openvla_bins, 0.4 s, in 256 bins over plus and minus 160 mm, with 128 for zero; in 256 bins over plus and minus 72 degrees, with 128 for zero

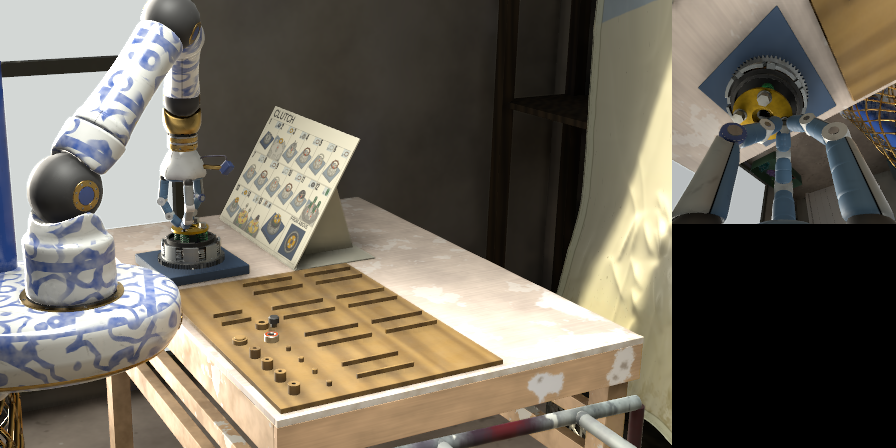R -306 -7 2102, -3 96 29, -61 22 -76, 7, tips 0 -10 146, 11 6 145, -10 5 146. Base. Camera 708, 1 -96 -29

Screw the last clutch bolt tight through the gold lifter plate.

127 130 127 127 66 109 0 128 128 128 128 128 128 128 128 128 128 128 128
